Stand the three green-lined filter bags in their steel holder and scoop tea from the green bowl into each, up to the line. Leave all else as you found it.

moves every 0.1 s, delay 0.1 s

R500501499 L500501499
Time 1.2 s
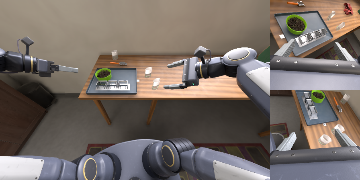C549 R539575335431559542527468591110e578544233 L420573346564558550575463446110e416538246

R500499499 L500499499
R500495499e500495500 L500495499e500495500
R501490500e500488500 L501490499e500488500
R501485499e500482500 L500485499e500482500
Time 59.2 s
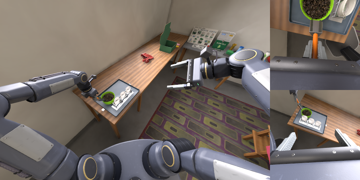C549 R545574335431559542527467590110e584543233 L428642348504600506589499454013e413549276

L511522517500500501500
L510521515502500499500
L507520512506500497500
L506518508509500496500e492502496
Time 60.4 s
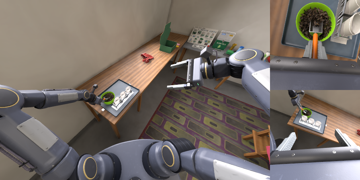C549 R545574335431559542527467590110e584543233 L434663359523587544589500454013e409555282

L504509501514500493500
L501508496516500491500
L499505493517500491500
L499501492518500491500
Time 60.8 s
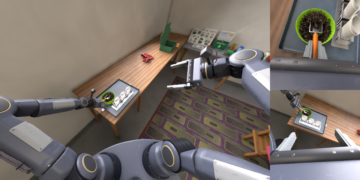C549 R545574335431559542527467591110e584543233 L434666360530576558589500454013e395565278

L500497491517500491500
L499493491516500492500
L497483490513500494500
L497475489509500495500
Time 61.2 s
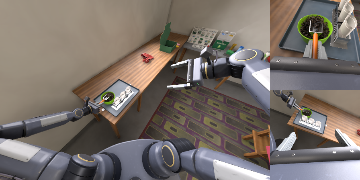C549 R545574335431559542527467591110e584543233 L433665356539552576589501454013e377585263

L499474489505500497500
L500480492503501498500
L502489496
L503497499
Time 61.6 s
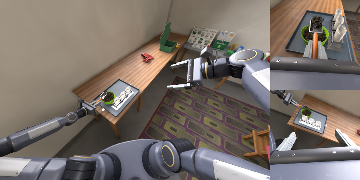C549 R545574335431559542527467591110e584543233 L430656352541543581589501454013e373590248

hold
hold
hold
hold
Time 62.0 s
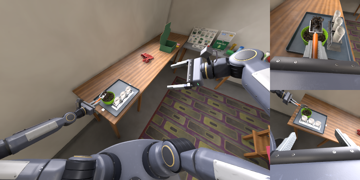C549 R545574335431559542527467590110e584543233 L430654351542542581588501453013e373590247

L505501500
hold
hold
hold
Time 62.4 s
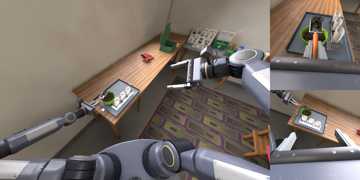C549 R545574335431559542527467590110e584543233 L430654351542542581588501453013e373590247

L512500497499496500500
L520500494499491499500e510474513
L528500490498486499500e519463528
L531499488497482499500e522470534
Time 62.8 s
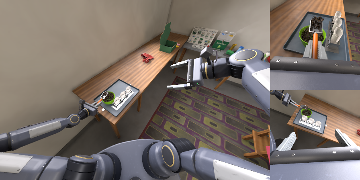C549 R545574335431559542527467590110e584543233 L435653349535542584592500462013e377581253

L532499488496480499500e521482539
L533499489496480499500e519495545
L532499490497480500500e520505550
L532499491497480500500
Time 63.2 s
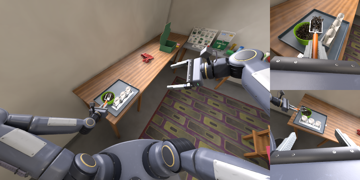C549 R545574335431559542527467590110e584543233 L448653344511547588599497489013e388572275

L532499493497480500500
L532498494497480500500
L532499495497479500500
L531499496497479499500
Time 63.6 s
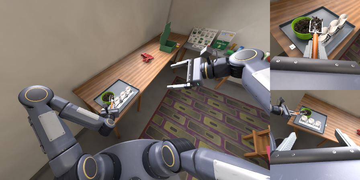C549 R545573335431559542527467590110e584543233 L460652340486551585598498518013e407578304

L531499497497480499500e547502524
L530498498497480500500e548488513
L530498499497480500500e547483505
L530499500497481499500e540483499
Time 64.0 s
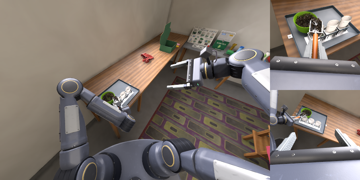C549 R544574335431559542527467590110e584543233 L471652339465555576590498543013e433581318

L526498501495483498500e524484495
L521497502492485496500e509482491
L513495503489491491500e487474484
L504493503487497488500e464474480
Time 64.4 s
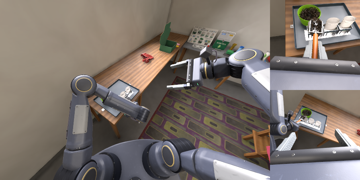C549 R544574335431559542527467590110e583543233 L483650340448564557574501567013e451575318

L498490503486500487500
L497488504486500487500
L497486506486500486500
L496487507486500486500
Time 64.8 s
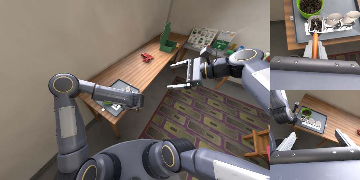C549 R544573335431559542527467591110e584543233 L482645341462583541574500568013e438568312

L495487508486500487500
L494487508486500487500
L493488509486500487500e457508485
L492489510486500486500
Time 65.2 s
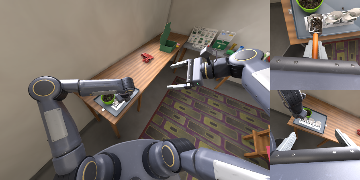C549 R544574335431559542527467591110e584543233 L479639345480596522574500568013e424568307

L492490510485500486500
L492490511485500486500
L491492511486500487500
L491494510487500488500
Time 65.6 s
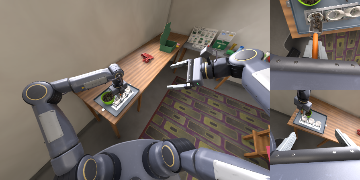C549 R545573335431559542527467590110e584543233 L474635349501600500574499568013e415574306

L493495508489500490500
L496497506493500493500
L499499503496500497500
L501500501499500500500
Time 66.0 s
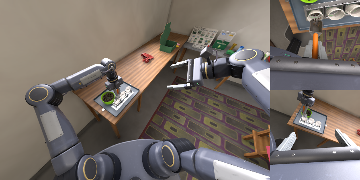C549 R545573335431559542527467590110e584543233 L471633352514598486574499568013e411579308

L503501499502500502500
L503502498504500504500
L504502497506500506500
L504502497507500507500
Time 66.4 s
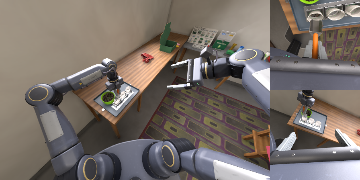C549 R545573335431559542527467590110e584543233 L472633352510599489574499568013e412579308

L504502497506500505500
L503501498504500504500
L502501499502500502500
hold
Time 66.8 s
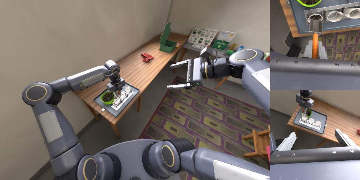C549 R545573335431559542527467590110e584543233 L473634351503600497574500568013e413575306

hold
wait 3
L501500499
hold
hold
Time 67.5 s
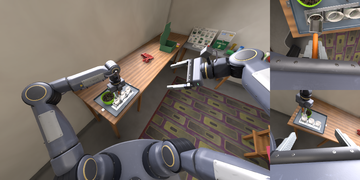C549 R545574335431559542527467591110e584543233 L473634351503600497574499568013e413575306

hold
L497500499500504500500e483504491
L492500498501509500500
L486500496501514501500
L482500496502517501500
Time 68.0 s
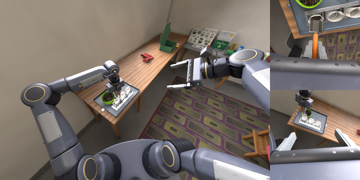C549 R544574335431559542527467590110e584543233 L471634351503600497576499565013e411576306

L481500496502519501500
L480500496501519501500
L480499497501519501500
L479500498502519500500e472507479
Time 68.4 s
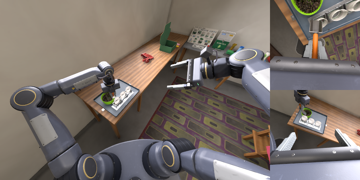C549 R545573335431559542527467591110e584543233 L462633349502600499592499540013e405576301

L479500498502519500500
L479501498501518501500
L479500499501519501500
L479501500502519501500
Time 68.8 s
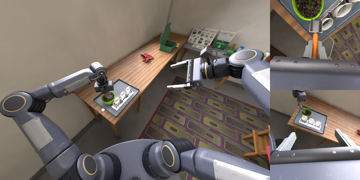C549 R545574335431559542527467590110e584543233 L452633348501600501599499512013e398578296

L478503501502519501500
L478505501501519500500e477513480
L477509502501519500500e476517480
L476515503501519500500
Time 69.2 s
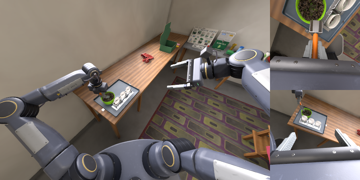C549 R545574335431559542527467591110e584543233 L443634348501600503599499484013e392581291

L476522504501518501500
L478527505501516500500
L488527509501511500500
L499524512501505500500
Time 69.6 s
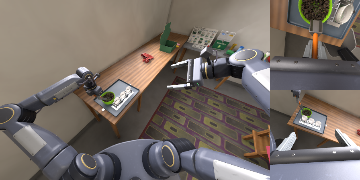C549 R545574335431559542527467591110e584543233 L432643350502600504591500458013e386588288

L507522514502502500500
L508521514503501499500e493518499
L506518510507500497500e487520490
L504517505510500494500
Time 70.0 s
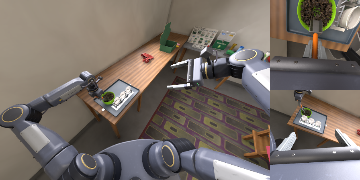C549 R545574335431559542527467590110e584543233 L432652356503600506589500454013e387594291

L502515501514500492500
L502513500516500492500
L502513500517500492500
L503513501517500492500
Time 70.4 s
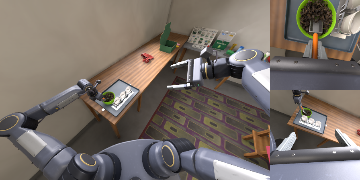C549 R545574335431559542527467591110e584543233 L433658357512597522589500454013e380601283

L504511504515500492500
L506509507512500493500
L505509507512500494500
Re499501497 L504509504513500494500e489532469
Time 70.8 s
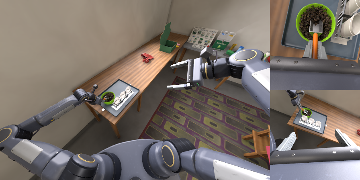C549 R545574335431559542527467591110e584543233 L434664359524586545589500454013e374610274

L501507499515500492500e490537461
L500505495516500491500e490537452
L499503492516500492500e493538448
L499501491517500492500
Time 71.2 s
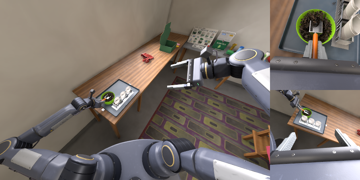C549 R545574335431559542527467591110e584543233 L434666360531574560589500454013e371622262

L499498491516500492500
L499494490515500492500
L500484489511501494500e502507461
L500475488507501496500e499491468
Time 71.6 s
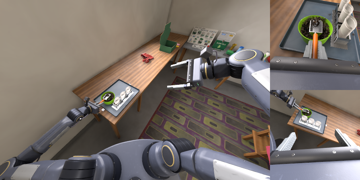C549 R545574335431559542527467591110e584543233 L432665356539550577589501454013e371638245

L500475490504501498500e497483475
L502479492503501499500
L503489496
hold
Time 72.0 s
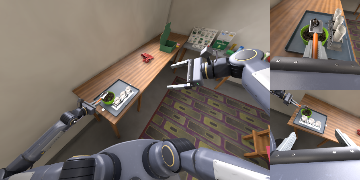C549 R545573335431559542527467591110e584543233 L430654351542542580588501453013e371634238

L505501500500500500500
hold
hold
L512502498499496500500
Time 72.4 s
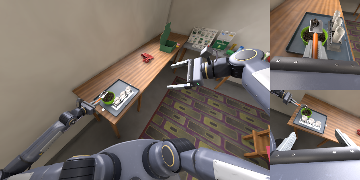C549 R545573335431559542527467590110e584543233 L430653351542542581588501453013e371633237

L519502496498492500500
L528501495497487500500
L534500495497483500500
L536499496497482500500e520543537
